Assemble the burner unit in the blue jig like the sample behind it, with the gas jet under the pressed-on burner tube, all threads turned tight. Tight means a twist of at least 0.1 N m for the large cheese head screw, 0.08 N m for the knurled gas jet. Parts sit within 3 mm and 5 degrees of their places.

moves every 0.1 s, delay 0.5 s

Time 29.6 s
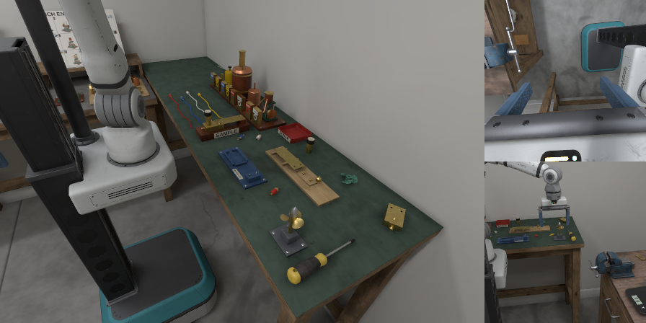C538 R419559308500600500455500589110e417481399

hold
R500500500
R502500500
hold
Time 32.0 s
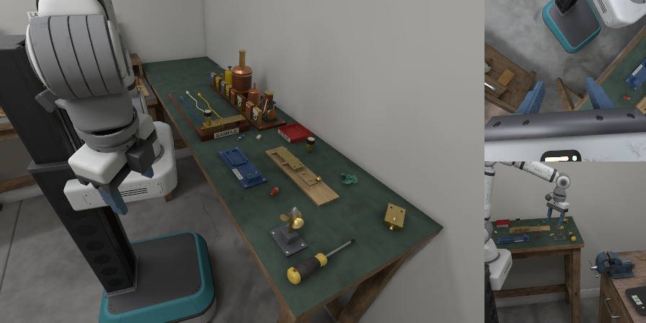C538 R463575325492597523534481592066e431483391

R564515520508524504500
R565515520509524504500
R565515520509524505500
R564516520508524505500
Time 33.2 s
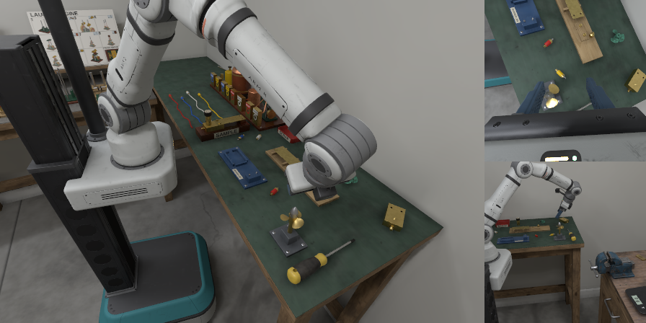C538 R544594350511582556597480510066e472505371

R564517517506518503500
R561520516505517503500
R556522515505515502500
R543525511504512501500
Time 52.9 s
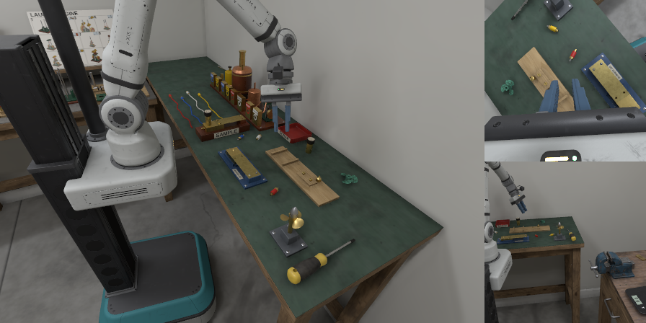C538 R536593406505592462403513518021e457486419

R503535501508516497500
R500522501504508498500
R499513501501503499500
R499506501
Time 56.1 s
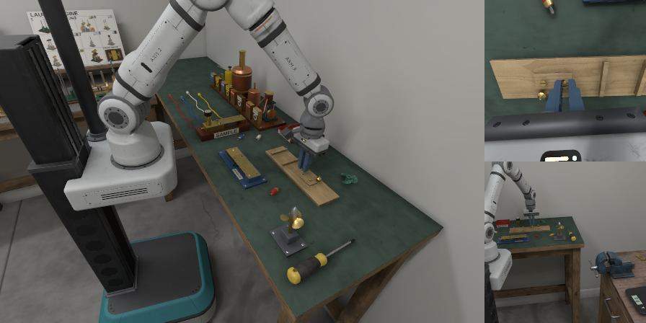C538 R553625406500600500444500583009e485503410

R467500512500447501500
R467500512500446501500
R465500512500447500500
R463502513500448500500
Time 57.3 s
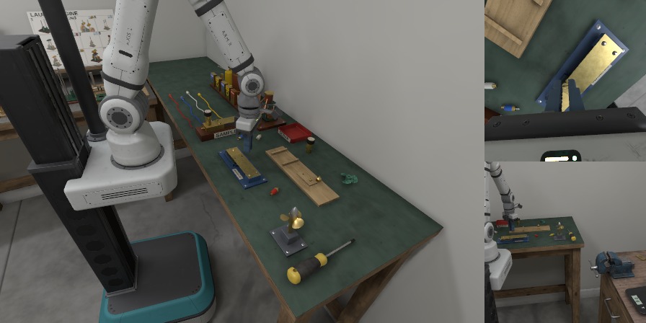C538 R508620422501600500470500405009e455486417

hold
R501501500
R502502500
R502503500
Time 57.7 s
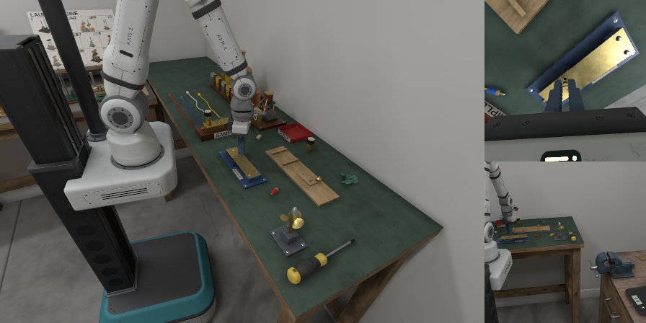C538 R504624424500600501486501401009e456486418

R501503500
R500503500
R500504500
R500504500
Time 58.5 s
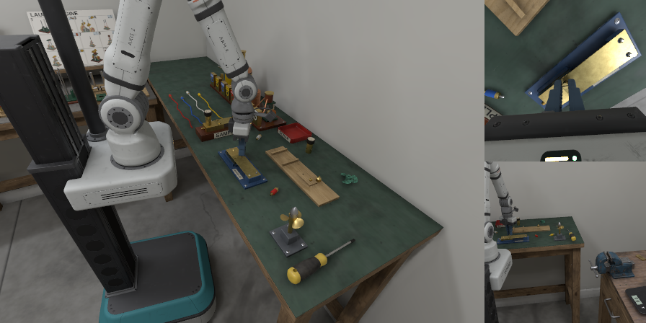C538 R505625424500600500485500401009e458487418

R501501500500549500500
R501501500500559500500
R501501500500560500500
R500501500500560500500
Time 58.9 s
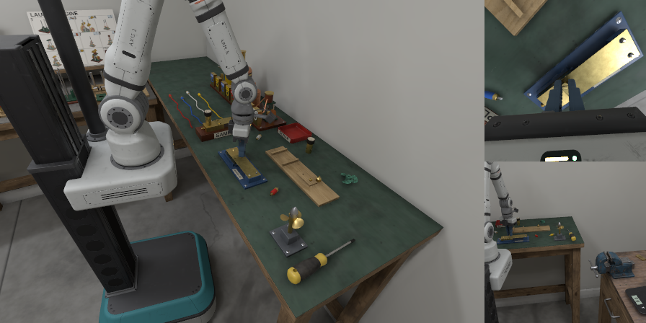C538 R505626424500600500485500401009e459487419

R500501500500560500500
R500501500500560500500
R500501500500561500500
R500501500500561500500
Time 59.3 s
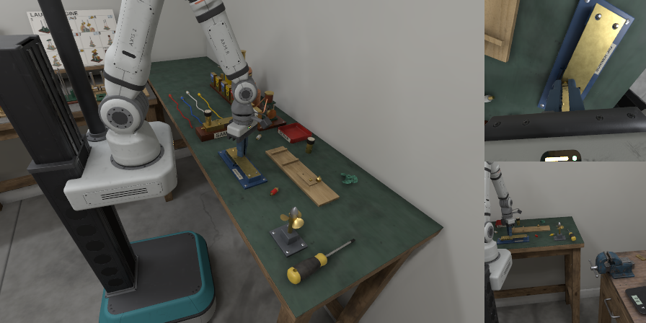C538 R505626424500600500435500424009e459487419

R500501500500560500500
R500501500500560500500
R500501500500560500500
R500501500500560500500
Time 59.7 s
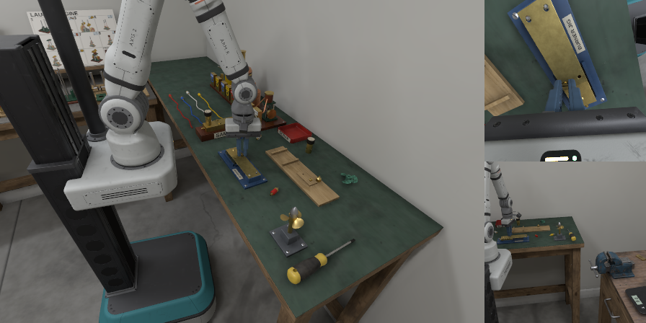C538 R505626424500600500400500502009e459487418

R500501500500560500500
R500500500500560500500
R500500500500560500500
R500500501500560500500
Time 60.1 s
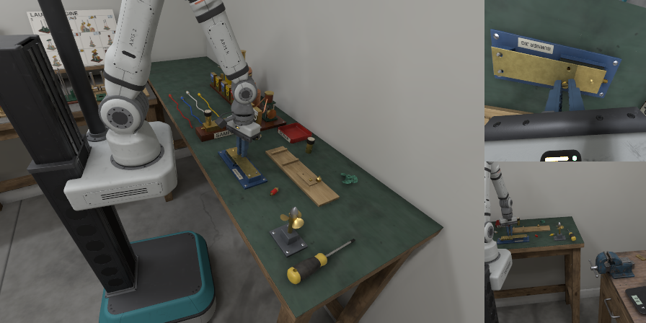C538 R505627424500600500438500579009e459487419

R500500501500560500500
R500500501500560500500
R500500501500560500500
R500500501500559500500
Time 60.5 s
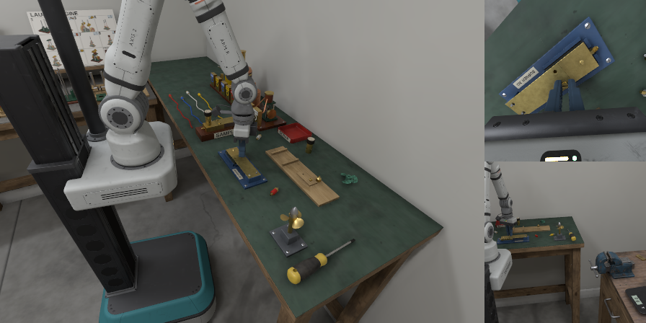C538 R505627424500600500522500598009e459487419

R500500501501559500500
R500500501501560500500
R500500501500560500500
R500500500500559500500
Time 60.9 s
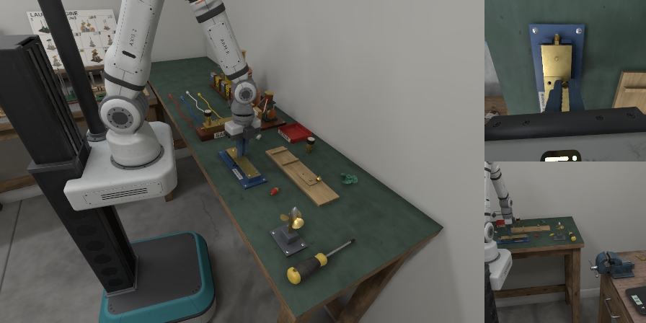C538 R505627424500600500590500545009e459487419

R500500500500556500510
R501500500500539500505
R501500500500520500500
R500500500
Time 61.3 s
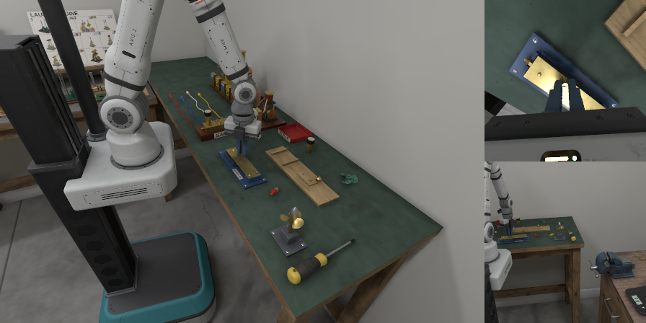C538 R505627424500600500591500459009e459487419

R499500500500502500500
hold
hold
hold
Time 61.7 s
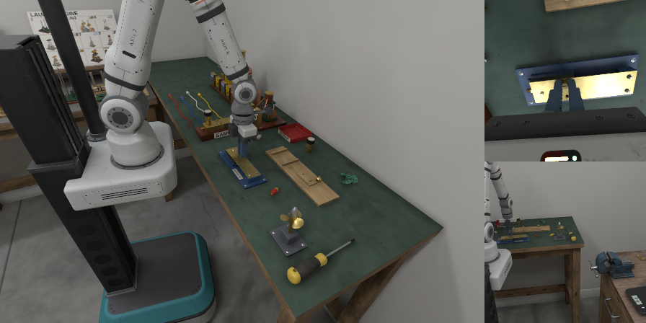C538 R505627424500600500538500408013e460487419

hold
R500500500500475500500
R500500500500450500500
R500500500500441500500
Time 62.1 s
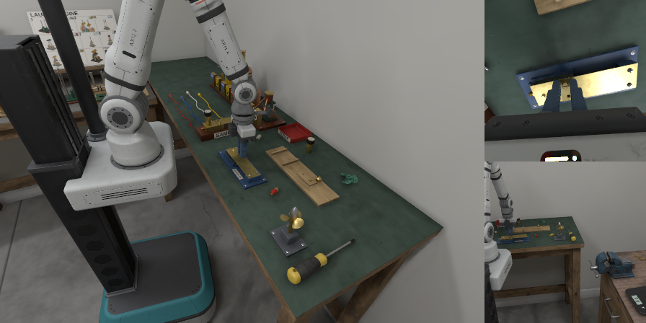C538 R505627424500600500532500405014e460487419

R500500500500440500500
R500499500500440500500
R500499500500440500500
R500500500500440500500
R500500500500440500500
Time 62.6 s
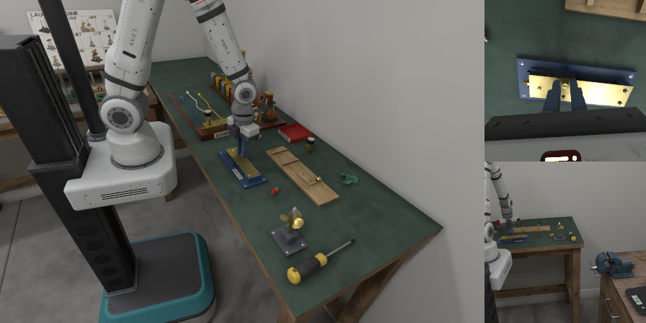C538 R505627424500600500571500430014e460487419

R500500500500440500500
R500500500500440500500
R500500500500440500500
R500500500500439500500
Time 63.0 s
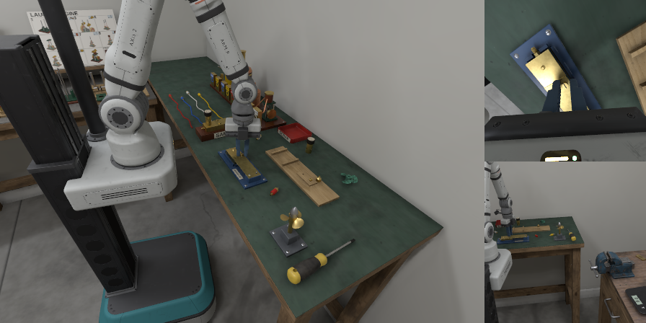C538 R505627424500600500599500511014e459487419

R500500500500439500500
R500500500500440500500
R500500500500440500500
R500500500499440500500
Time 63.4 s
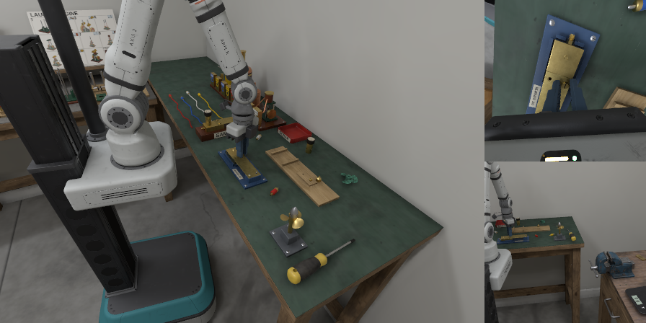C538 R505627424500600500554500584014e459487419

R500500500499440500500
R500499500500440500500
R500499500500440500500
R500500500500440500500
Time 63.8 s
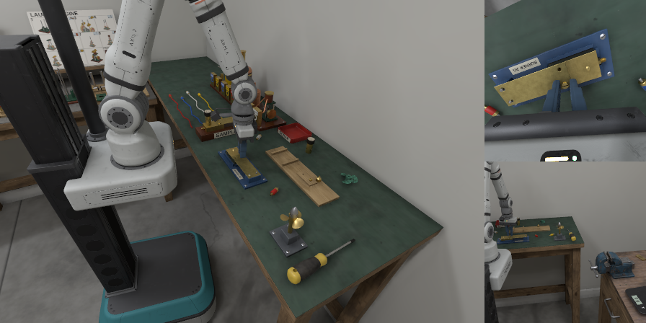C538 R505627424500600500468500595014e460487419

R500500500500440500500
R500500500500440500500
R500500500500440500500
R500500500500440500500
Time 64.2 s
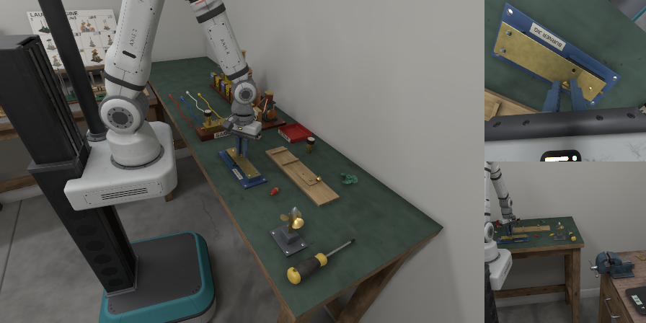C538 R505627424500600500406500535014e460487419

R500500500500440500500
R500499500500443500485
R500499500500460500500
R500500500500480499500
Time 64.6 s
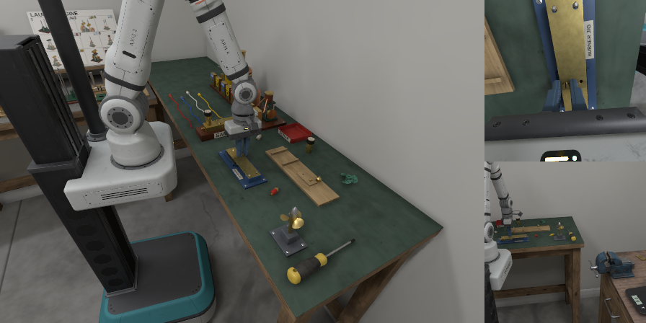C538 R505627424500600500414500449014e460487419

R500500500500493499500
R500500500500498500500
hold
hold
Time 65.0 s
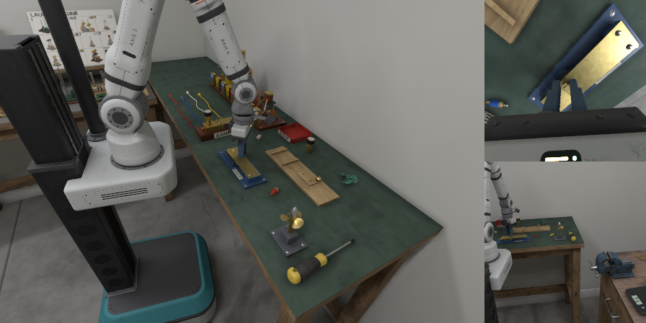C538 R505627424500600500480500402014e460487419

hold
hold
R500500500500525500500
R500500500500550500500
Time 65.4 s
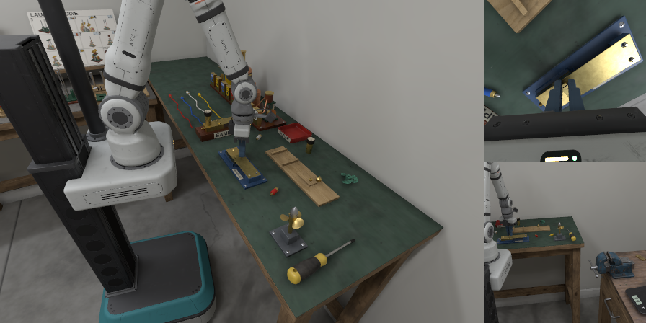C538 R505627424500600500491500400009e459487419

R500500500500559500500
R500500500500560500500
R500500501500560500500
R500501501500560500500
R500501501501560500500
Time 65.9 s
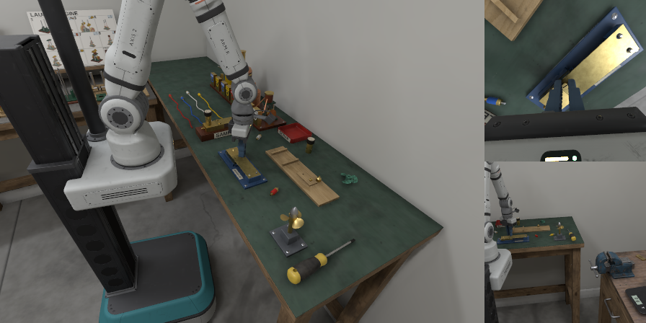C538 R505627424500600500467500406009e459487419

R500501501501560500500
R500501501500560500500
R500501501500561500500
R500501501500561500500
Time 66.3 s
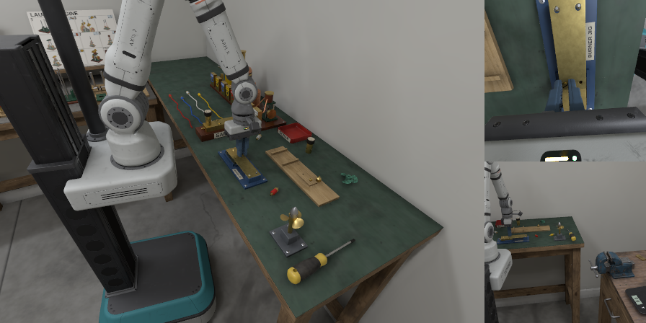C538 R505627424500600500406500466009e460487419

R501501501500560500500
R501501500500560500500
R501501500500560499500
R501501500500560499500
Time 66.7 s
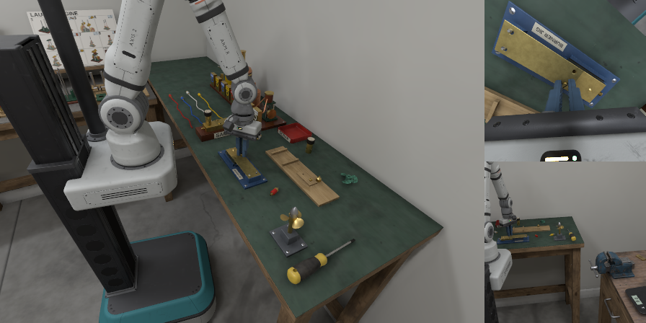C538 R505627424500600500414500552009e460487419

R501501500500560500500
R501501500500560500500
R501501500500560499500
R501501500500560499500
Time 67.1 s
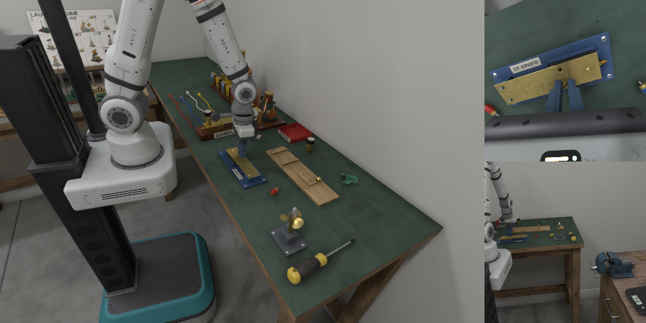C538 R505627424500600500487500599009e460487419

R501501500500560500500
R501501500500561500500
R500501500500561499500
R500501500500560499500
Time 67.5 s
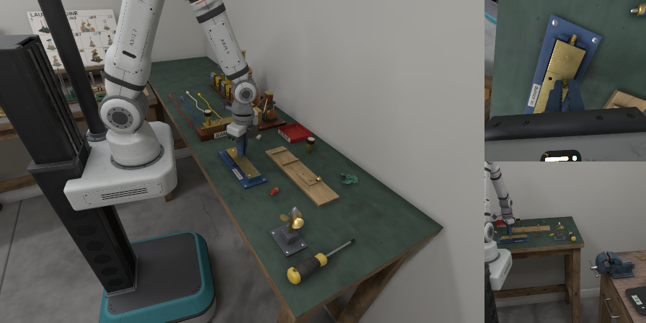C538 R505627424500600500569500573009e460487419

R500501500500560500500
R500501500500560500500
R500501500500557500510
R500501500500539500505
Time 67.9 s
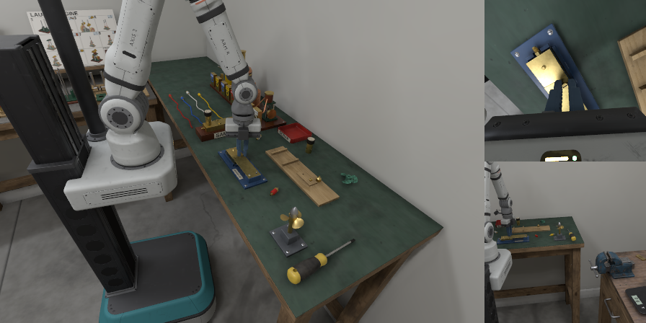C538 R505627424500600500600500492009e460487419

R500501500500520500500
hold
R500499500500502500500
hold
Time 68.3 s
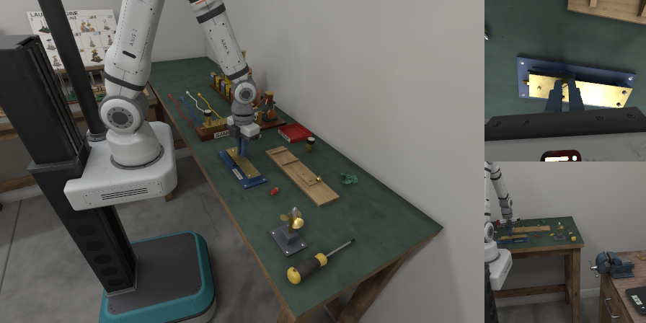C538 R505627424500600500557500418009e460487419

R500500500
hold
hold
hold
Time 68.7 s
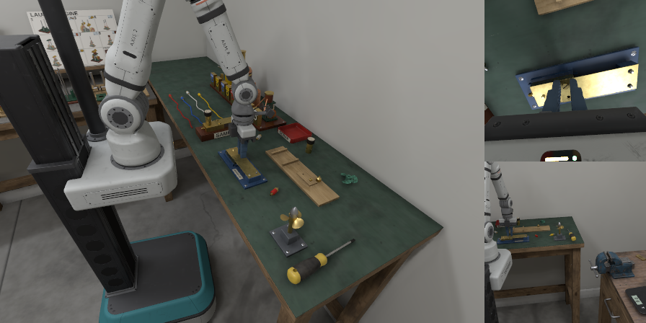C538 R505627424500600500532500405014e460488419

R500500500500475500500
R500500500500450500500
R500500500500441500500
R500499500500440500500
R500499500500440500500
R500500500500440500500
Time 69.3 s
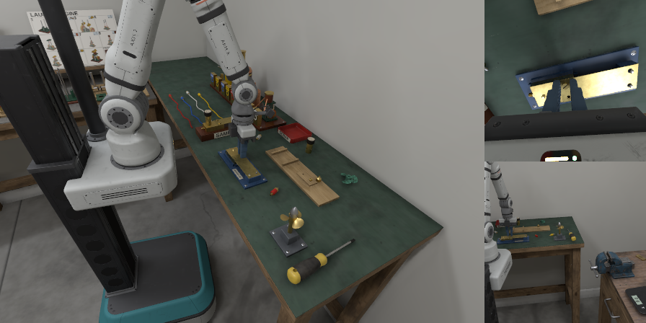C538 R505627424500600500535500406014e460487419

R500500500500440500500
R500500500500440500500
R500500500500440500500
R499500500500439500500
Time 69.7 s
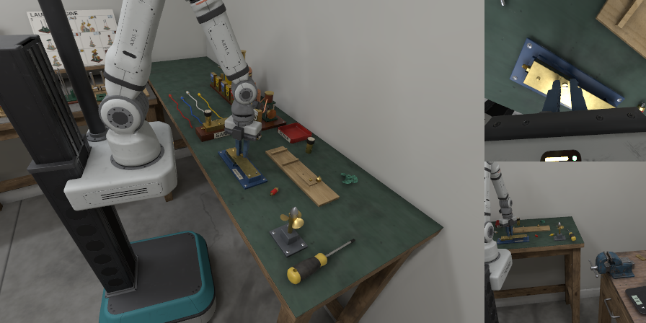C538 R505627424500600500594500467014e460487419

R499500500500439501500
R500500500500440500500
R501500500500440500500
R500500499500440500500
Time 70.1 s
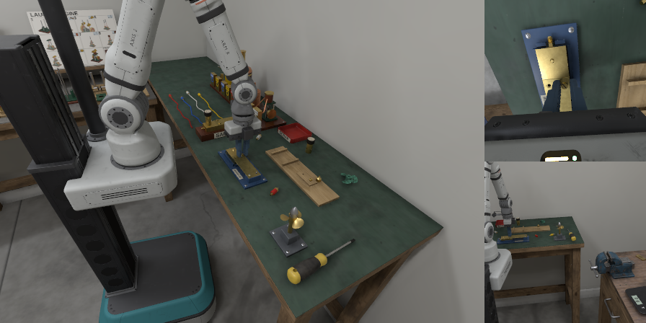C538 R505627424501600500585500552014e460487419

R500500500500440500500
R500500500500440500500
R500499500499440500500
R500499500499440500500
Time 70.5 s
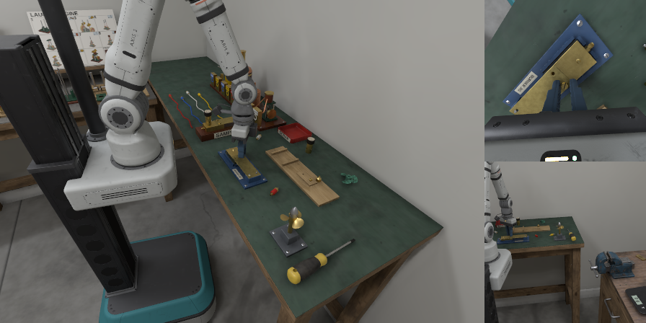C538 R505627424500600500512500599014e460487419

R500500500500440500500
R500500500500440500500
R500500500500440500500
R500500500500440500500
